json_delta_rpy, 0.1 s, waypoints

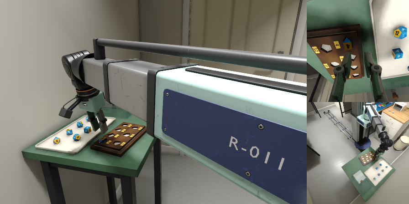R 609 -408 65, -2 -24 -97, 98 -22 3, 26. Base. Camera 274 89 337, 26 -92 -31, -96 -26 -2

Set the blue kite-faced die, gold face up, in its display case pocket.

{"arm": {"position": {"x": 74.2, "y": -86.9, "z": 5.3}, "rotation": {"roll": 30.6, "pitch": -10.0, "yaw": -19.9}, "grip": 0.32}, "base": {"forward": -1.0, "left": 0.0, "turn_left": 0.0}}
